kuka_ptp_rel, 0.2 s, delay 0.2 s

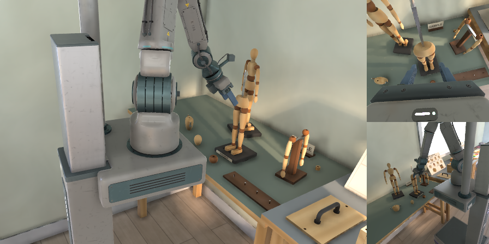R joints -65 18 -31 142 61 -16 -24, 443 182 261, 61 -2 -79, -3 -100 0, 59. Torso joints 583. Base. Camera -262 -812 703, 41 81 -41, 90 -44 4

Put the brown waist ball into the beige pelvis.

PTP_REL {A1 0.35, A2 8.16, A3 4.54, A4 -1.04, A5 2.84, A6 -3.57, A7 9.52}
